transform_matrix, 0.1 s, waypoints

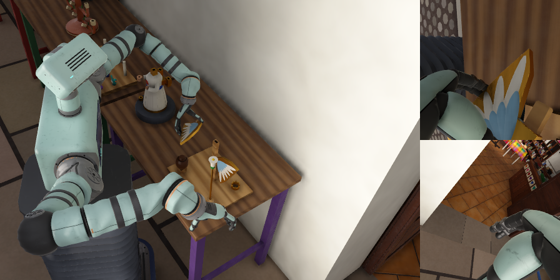R 374 -423 490, 0 0 -100, 100 0 0, 81, tips 13 -10 103, 18 89 104, 3 90 105. L 420 291 130, 46 -45 -77, 87 8 48, 81, tips 14 15 101, 18 -91 103, 4 -92 104. Base. Camera 221 -992 1433, 15 67 -73, 99 -15 6
right matrix: -0.001 1.000 0.002 0.374 1.000 0.001 0.002 -0.423 0.002 0.002 -1.000 0.490; gripper: 0.081; thumb: 0.013 -0.010 0.103; index: 0.018 0.089 0.104; middle: 0.003 0.090 0.105
left matrix: 0.149 0.874 0.462 0.420 0.891 0.083 -0.445 0.291 -0.428 0.479 -0.767 0.130; gripper: 0.081; thumb: 0.014 0.015 0.101; index: 0.018 -0.091 0.103; middle: 0.004 -0.092 0.104
base: 0.000 0.000 0.000

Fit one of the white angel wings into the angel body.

right matrix: 0.000 1.000 -0.002 0.374 1.000 0.000 0.002 -0.424 0.002 -0.002 -1.000 0.490
left matrix: 0.123 0.834 0.538 0.419 0.864 0.177 -0.472 0.283 -0.488 0.523 -0.698 0.138; thumb: 0.012 0.003 0.104; index: 0.017 -0.077 0.107; middle: 0.003 -0.083 0.106
